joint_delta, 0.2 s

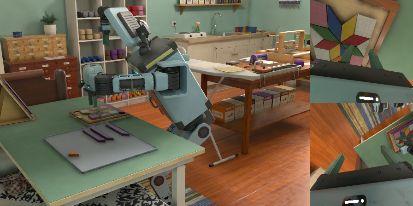R joints 52 128 17 108 140 -110 26, 293 -403 1196, 0 0 -100, 0 100 0, 110. L joints 120 0 -86 90 88 -94 -69, 438 -87 878, 0 0 -100, 35 -93 0, 46. Torso joints 339. Base. Camera 646 1889 1455, -28 -92 -28, -96 29 -1

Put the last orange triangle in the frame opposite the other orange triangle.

R500500500500500500500500 L509534515524511485589500 B500500500
